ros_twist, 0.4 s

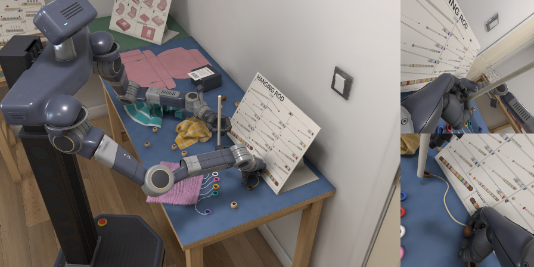R 642 8 778, 0 0 -100, 53 85 0, 20, tips 17 22 106, 17 71 108, 6 43 74, -10 41 66, -21 39 59. L 521 106 919, 4 -100 -3, -100 -4 8, 0, tips 16 -35 106, 19 -54 108, 6 -45 63, -10 -43 56, -22 -42 51. Base. Camera 560 -1169 1953, -7 77 -63, 100 7 -2

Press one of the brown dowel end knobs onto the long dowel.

right_twist: {linear: {x: 0.000, y: 0.000, z: 0.000}, angular: {x: 0.00, y: 0.00, z: 0.00}}
right_gripper: {position: 0.013}
right_thumb: {thumb_x: 0.000, thumb_y: 0.010, thumb_z: 0.000}
right_index: {index_x: 0.000, index_y: -0.013, index_z: 0.000}
right_middle: {middle_x: 0.000, middle_y: 0.000, middle_z: 0.000}
right_ring: {ring_x: 0.000, ring_y: 0.000, ring_z: 0.000}
right_little: {little_x: 0.000, little_y: 0.000, little_z: 0.000}
left_twist: {linear: {x: 0.000, y: 0.000, z: 0.000}, angular: {x: 0.00, y: 0.00, z: 0.00}}
left_gripper: {position: 0.000}
left_thumb: {thumb_x: 0.000, thumb_y: 0.000, thumb_z: 0.000}
left_index: {index_x: 0.000, index_y: 0.000, index_z: 0.000}
left_middle: {middle_x: 0.000, middle_y: 0.000, middle_z: 0.000}
left_ring: {ring_x: 0.000, ring_y: 0.000, ring_z: 0.000}
left_little: {little_x: 0.000, little_y: 0.000, little_z: 0.000}
cmd_vel: {linear: {x: 0.000, y: 0.000}, angular: {z: 0.000}}
